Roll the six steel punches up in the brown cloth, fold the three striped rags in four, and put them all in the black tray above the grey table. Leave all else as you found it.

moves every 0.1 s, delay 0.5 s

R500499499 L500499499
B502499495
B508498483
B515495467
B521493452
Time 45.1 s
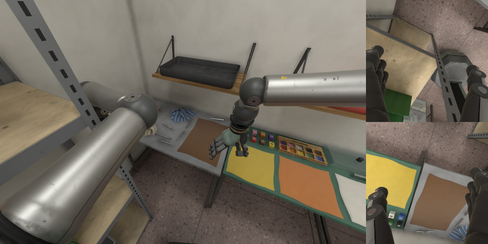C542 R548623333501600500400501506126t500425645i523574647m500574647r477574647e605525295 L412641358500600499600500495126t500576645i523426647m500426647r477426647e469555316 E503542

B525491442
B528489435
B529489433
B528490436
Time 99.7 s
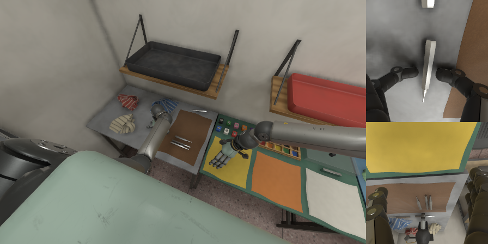C555 R548676320469594513461500408126t500425645i523574647m500574647r477574647e615561273 L459703370494600503588507453021t500520629i523398629m500482631r477400631e454633286 E523554

Lt500500499m500502499
Lt500499498i500502501m500504497r500499499
Lt500498497i500506505m500506495r500504503
Lt500497498i500506505m500506496r500507505
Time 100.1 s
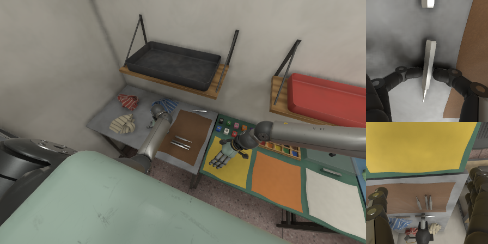C555 R548676320469594513461500408126t500425645i523574647m500574647r477574647e615561273 L459703370494600503588507453012t500517629i523398629m500487631r477400631e454633286 E523554

Lt500496498i500506505r500507505
L500499499i500506505m500505498r500504503
Li500507505r500501501
Li500507505
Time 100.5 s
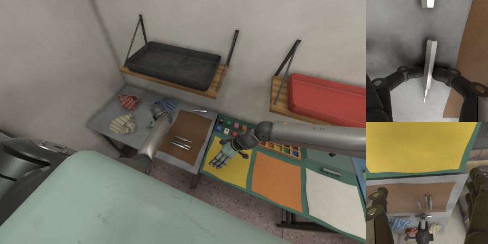C555 R548676320469594513461500408126t500425645i523574647m500574647r477574647e615561273 L459703370494600503588507453010t500517629i523399631m500489631r477400632e454633286 E523554

Lm500506498r500501501
Li500505503
L500495499
L500492499
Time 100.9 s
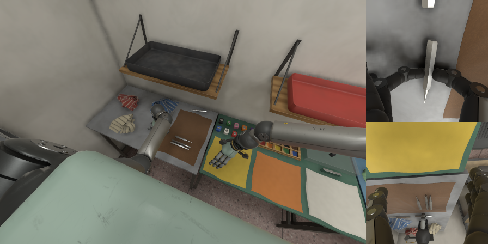C555 R548676320469594513461500408126t500425645i523574647m500574647r477574647e615561273 L459703370494600503588507453009t500516628i523406636m500489630r477410639e454633286 E523554

L499490499t500496498i500504502
L499490499
L499489499i500504502m500506497
L500490499i500504502
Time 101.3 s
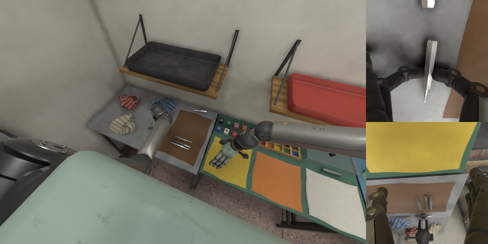C555 R548676320469594513461500408126t500425645i523574647m500574647r477574647e615561273 L459702370493600503588507453009t500516628i523411640m500490630r477410639e454633286 E523554

L500494499
hold
Li500503501
hold
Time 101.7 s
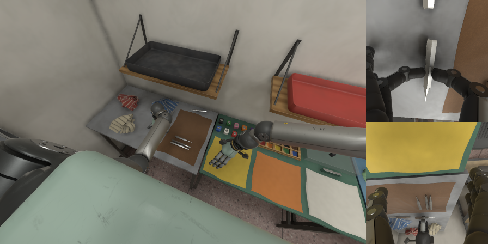C555 R548676320469594513461500408126t500425645i523574647m500574647r477574647e615561273 L459699370494600503588507453008t500516628i523416642m500490631r477411640e450633286 E523554

L500497499500501500500
L504491497500503500500
L509485494500506500500
L512486492500509500500
L513490492500511500500
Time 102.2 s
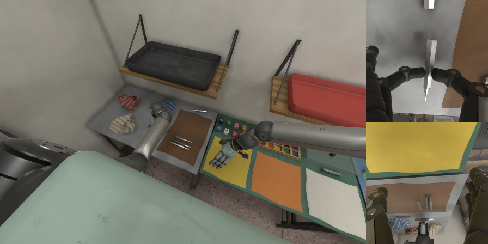C555 R548676320469594513461500408126t500425645i523574647m500574647r477574647e615561273 L459697370494600503588507453008t500516628i523421645m500490631r477411640e449633287 E523554

L513494492500514500500
L513497492500516500500
L514498492500516499500
L514499492500516499500
